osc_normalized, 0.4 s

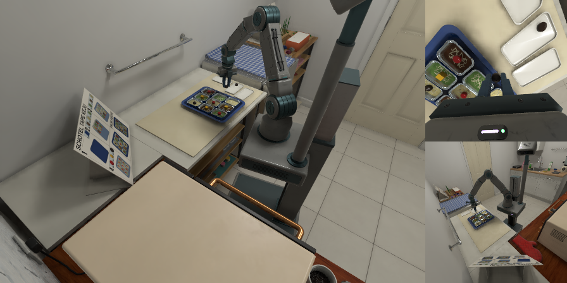R 429 -324 91, -1 -1 -100, -73 -68 1, 20. Base. Camera 26 967 872, 25 -68 -69, -93 -38 3

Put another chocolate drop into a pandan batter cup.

[0.077, 0.361, -0.023, 0.000, 0.000, 0.000, 0.67, 0.000, 0.000, 0.000]
